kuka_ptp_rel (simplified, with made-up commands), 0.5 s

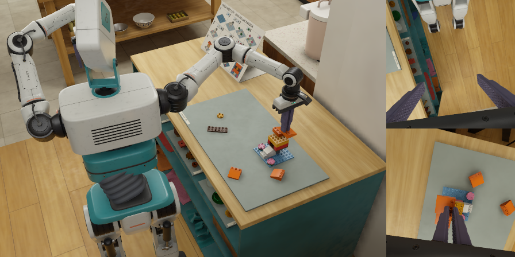R joints 108 53 81 93 80 84 23, -25 -683 966, 0 0 -100, -18 98 0, 8. L joints 128 6 -100 72 -53 97 -116, 440 -6 1171, 0 0 -100, 0 100 0, 128. Torso joints 370. Base. Camera -1179 69 2165, 71 -22 -67, -32 -95 -3

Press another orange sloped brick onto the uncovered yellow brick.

R: PTP_REL {A1 -1.00, A2 -0.27, A3 4.74, A4 1.33, A5 0.93, A6 -4.24, A7 1.62}
R: GRIP(0.4)
L: PTP_REL {A1 -0.04, A2 0.11, A3 -0.01, A4 0.06, A5 -0.02, A6 -0.03, A7 -0.05}
